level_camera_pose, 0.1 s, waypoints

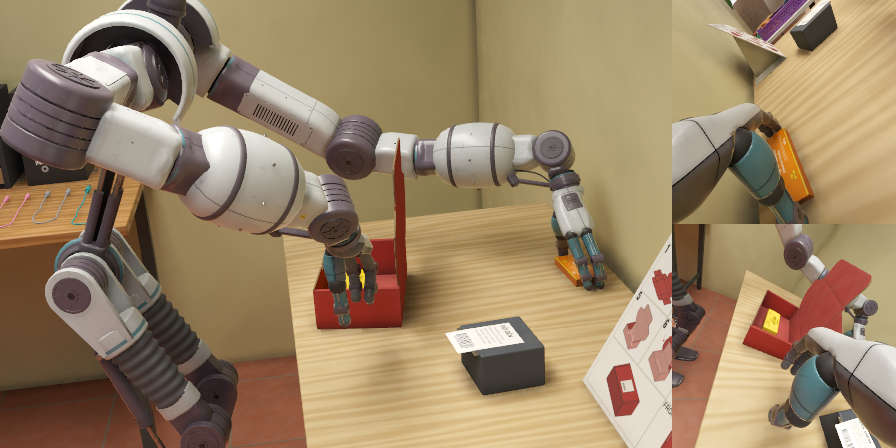R -31 703 1483, 2 100 0, 33 -1 94, 68, tips 21 14 153, 30 102 155, 6 102 155. L 438 810 1798, 12 99 1, -13 1 99, 119, tips 21 21 148, 30 -138 149, 6 -139 150. Base. Camera 823, -3 35 94, 100 8 0
R492676621502600500533499594068t500500500i500500500m500500500 L609703700512599501487501599119t500500500i500500500m500500500 B500500500

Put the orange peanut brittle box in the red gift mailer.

R492676621501600501534499594069t500499499 L609703700511599501487500599117t500495503i500508505m500508504 B500501500
